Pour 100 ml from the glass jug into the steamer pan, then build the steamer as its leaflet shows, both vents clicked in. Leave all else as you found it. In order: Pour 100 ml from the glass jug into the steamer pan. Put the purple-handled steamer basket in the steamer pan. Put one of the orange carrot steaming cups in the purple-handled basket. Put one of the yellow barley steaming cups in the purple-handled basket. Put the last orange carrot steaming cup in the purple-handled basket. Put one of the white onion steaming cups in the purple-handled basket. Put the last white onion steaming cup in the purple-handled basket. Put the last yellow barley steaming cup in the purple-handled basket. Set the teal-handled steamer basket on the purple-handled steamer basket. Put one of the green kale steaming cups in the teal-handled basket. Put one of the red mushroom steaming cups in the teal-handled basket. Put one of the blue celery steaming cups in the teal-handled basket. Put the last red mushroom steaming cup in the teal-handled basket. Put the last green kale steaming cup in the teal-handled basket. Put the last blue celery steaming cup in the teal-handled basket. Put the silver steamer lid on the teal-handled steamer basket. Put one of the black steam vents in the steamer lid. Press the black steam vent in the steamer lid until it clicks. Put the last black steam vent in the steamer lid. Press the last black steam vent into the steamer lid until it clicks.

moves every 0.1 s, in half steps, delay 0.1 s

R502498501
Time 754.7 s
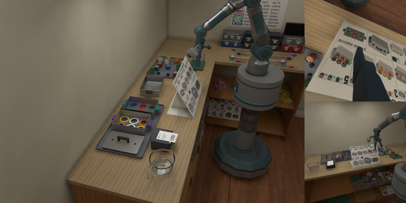C535 R574716680500600500475500403090e654601685

E510502
E534507
E567515
E599522
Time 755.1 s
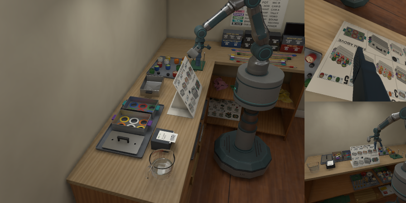C535 R574716680500600500475500403090e654601685

E618526
E620526
E603523
E572516
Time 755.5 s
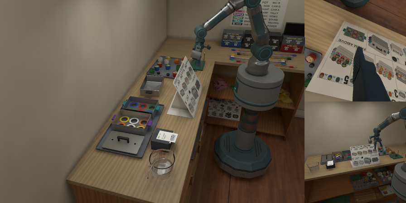C535 R574716680500600500475500403090e654601685

hold
hold
hold
hold
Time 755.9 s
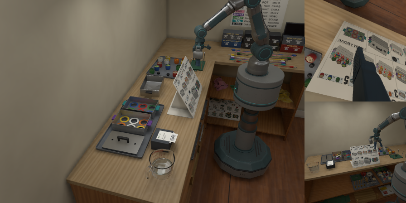C535 R574716680500600500475500403090e654601685

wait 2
R502490501500498500476
R501460504502484500500
R500426506502470500500
R500408508502466500500
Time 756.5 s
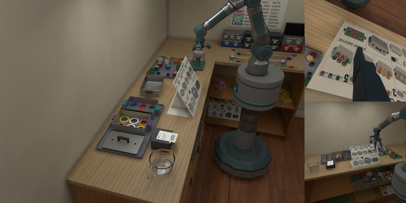C535 R574713680500600500479500402089e655600686

R500410512504464499500
R499414512504464500500
R498418512504464500500
R497420512504464500500
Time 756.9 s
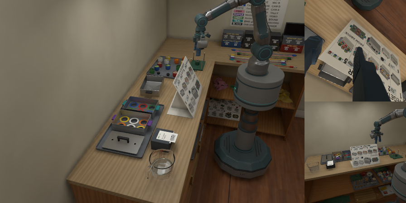C535 R573694682499600503506503400066e663597686

R496422512502464498500
R497424514502464498500
R496426513504464501500
R497428514504464501500
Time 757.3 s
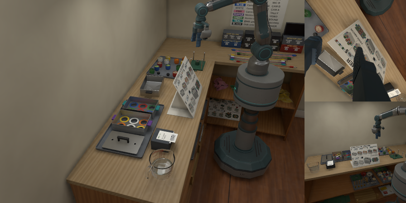C535 R572678685498600504533505406066e666596687

R499428513504464502500
R497430514504464502500
R496434514503464502500
R494436515502466501500
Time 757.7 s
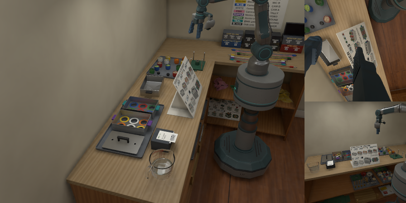C535 R571662687495600506557508418066e669596687

R495436516502466501500
R495438514503464503500
R497440514503464503500
R497442515503464503500
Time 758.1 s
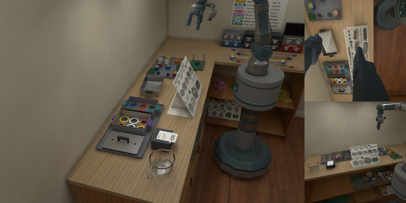C535 R569649690492599506576510436066e668596688

R496444518502464503500
R494446518502464503500
R495450516502468504500
R498468510501480502500
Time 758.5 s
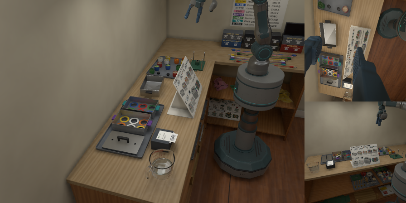C535 R568637694488599505591513460066e667596689

hold
hold
hold
hold
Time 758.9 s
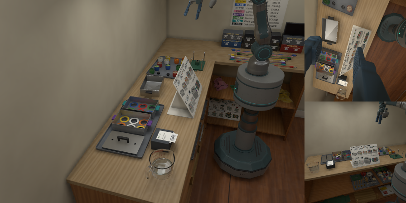C535 R567633695487599504594514468066e666596689

hold
R504496501
R506494500
hold
hold
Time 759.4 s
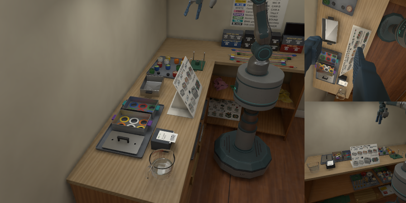C535 R567633695487599504594514468066e666596689

R503498501
hold
R502510487500508500504
R499530460500520500500
R495548438501532497500
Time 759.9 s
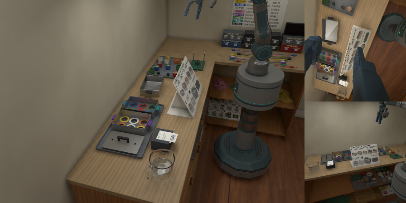C535 R567634694487599504593514466066e666596689

R493556427499536498500
R492558426499538498500
R495556429499538498500
R496556427497538499500
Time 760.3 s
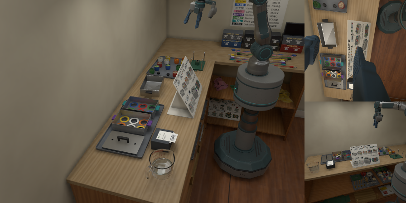C535 R565646680490599508581512443070e664597685

R495558427497538500500
R495558428497538500500
R493556428497538500500
R493556428497538500500
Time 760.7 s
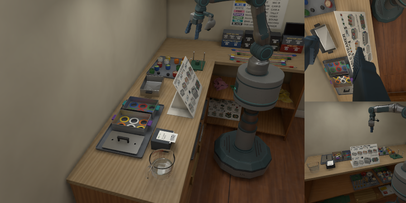C535 R563659664494599509562511422070e659599680

R495558429497538501500
R496558428497538501500
R495556428497538501500
R494556429496538500500
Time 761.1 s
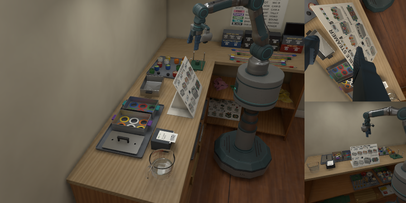C535 R561672648497599510537510408070e653602674

R494556429496538501500
R495556429498538501500
R494556426498538502500
R495558427496536500500
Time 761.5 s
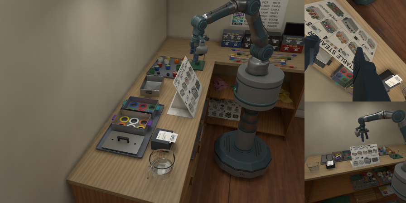C535 R559684632499600509509509401070e645608666

R493558428496536500500
R493556428496538502500
R495556426496538502500
R494556428496538503500
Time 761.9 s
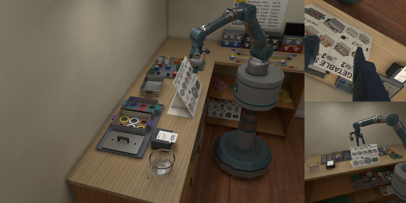C535 R557697616502600507481508402070e637615657

R493556429497538503500
R494556428498538501500
R495556428498538501500
R494554433496534502500
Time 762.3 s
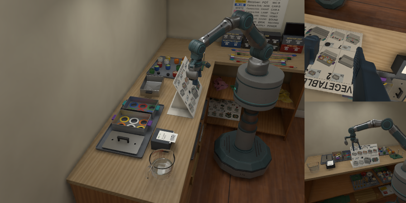C535 R555710600503600506453507412070e631625647

R496544444497530502500
R498528462497520502500
hold
R503498500498502501500
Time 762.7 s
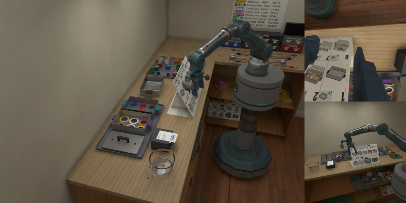C535 R554720587504600504435505424070e626635639

hold
hold
R501498502 B500502500
B501506499
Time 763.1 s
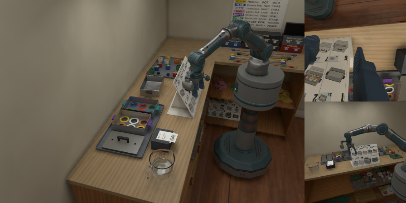C535 R554720587504600503434505425070e627635639

B503512499
B504520499
B505527498
B507533497
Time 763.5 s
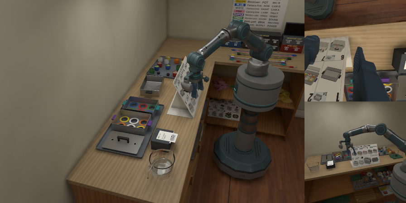C535 R551720583504600503434505425070e624635635

B508539497
B509545496
B510550495
B511554495
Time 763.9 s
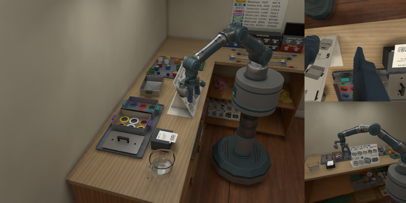C535 R543721569504600503434505425070e616635621

B512558496
B513562495
B514565494
B514568494
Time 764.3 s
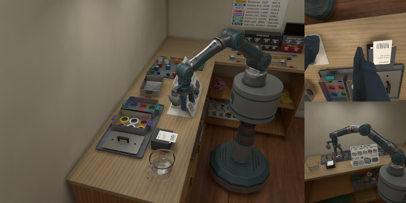C535 R530721549504600503432505426070e604635599

B514570495
B514570495
B514570494
B515570494
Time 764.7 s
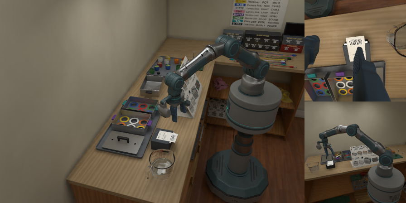C535 R514721524504600503431505428070e590635574

B515569494
B514566494
B513564495
B512561495
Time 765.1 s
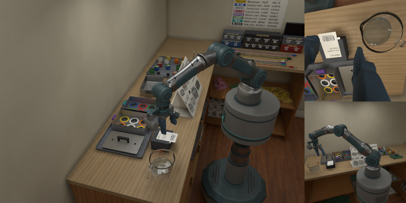C535 R498721501504600503430505429070e574635549

B511557495
B511553496
B510548496
B509543496
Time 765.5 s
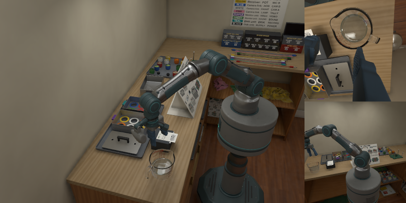C535 R485721481504600503429505430070e561635528

B507537497
B506531498
B505524498
B504517498
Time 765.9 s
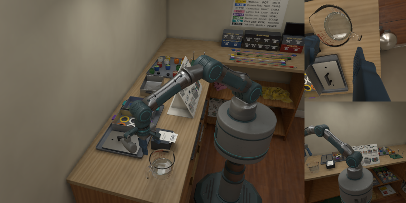C535 R475721468504600503428505430070e553634514

B502510499
hold
R504496501
hold
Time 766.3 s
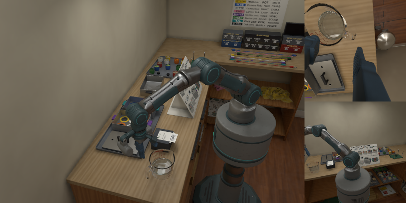C535 R472721464504600503428505431070e550634510

hold
R503504500500500500496
R506528500500502500500
R508556500500506500500
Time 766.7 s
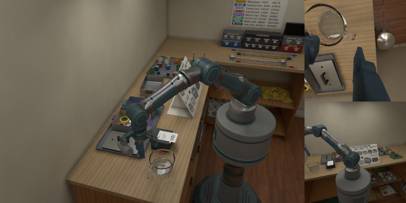C535 R472721464504600503428505431068e550635510

R510574501501508501500
R510576501500508503500
R511566499
R511556499
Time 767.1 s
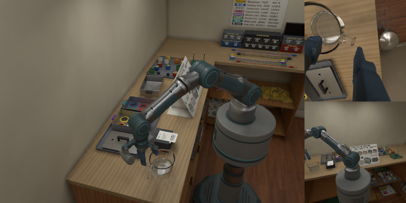C535 R474736464504600503425505434066e548638508

R508560499
R506566502
R503560503
R503546503
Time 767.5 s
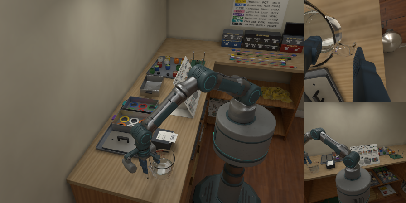C535 R475750464503600503424504435066e546643506

R503530500
R503520500
R503510503
hold
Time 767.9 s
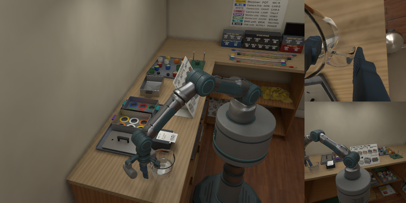C535 R475758464503600503424504435066e544647505

hold
R504496501500500500460
R504496501500500500460
R503496500500500500460
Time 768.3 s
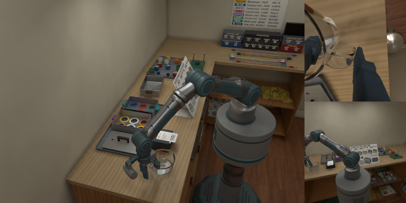C535 R475759464503600503424504435066e544647505

R503496500500500500460
R504496501501500498490
R504496501501500498490
R504496501501500498490
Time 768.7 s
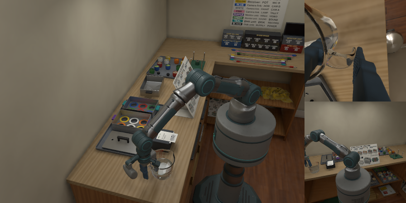C535 R475759464502600502424503435052e544647505

hold
hold
hold
hold
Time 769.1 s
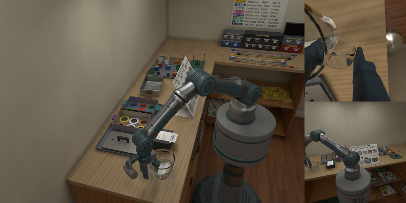C535 R475759464502600502425503434052e544646505

R503490503
R503480503
R503470503
R505458507
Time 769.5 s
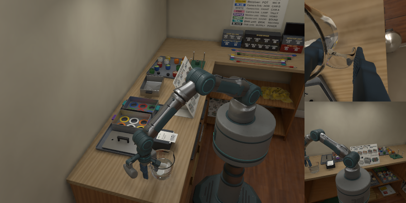C535 R474758463500600501424501435052e544645506

R504436520507498492500
R498408533
R497402551505496494500
R496414561505494494500
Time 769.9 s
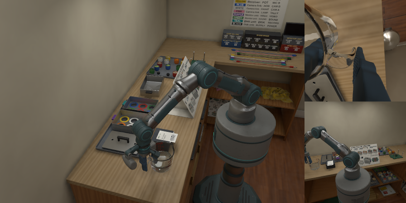C535 R474744468501600501425501434052e547638509

R495430571505494494500
R493438578505494494500
R493450585506494494500
R492462591504496493500
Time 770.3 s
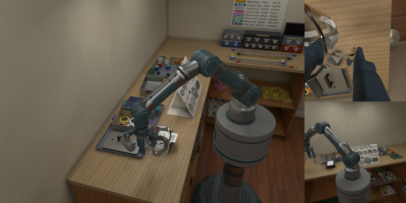C535 R472731483500600501429500430052e550629519

R491476593504496493500
R492484595507494493500
R494488595507494493500
R492488595507496493500
